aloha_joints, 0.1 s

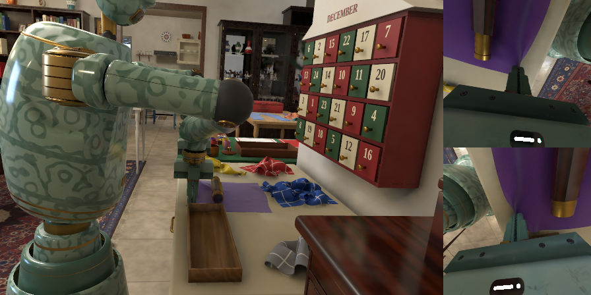R joints 101 14 -113 119 100 -84 41, 372 -27 761, -1 0 -100, 100 1 -1, 2. L joints 107 41 -118 135 94 -83 31, 383 156 787, 5 -1 -100, -100 0 -5, 2. Torso joints 224. Base. Camera 342 -908 1118, 12 97 -21, 99 -11 6
[1.872, 0.714, -2.057, 2.350, 1.638, -1.453, 0.539, 0.02, 1.759, 0.246, -1.975, 2.068, 1.744, -1.463, 0.710, 0.02, 0.224, 0.000, 0.000, 0.000]

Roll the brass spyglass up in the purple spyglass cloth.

[1.872, 0.715, -2.056, 2.349, 1.639, -1.452, 0.537, 0.04, 1.756, 0.246, -1.975, 2.060, 1.743, -1.462, 0.704, 0.03, 0.224, 0.000, 0.000, 0.000]
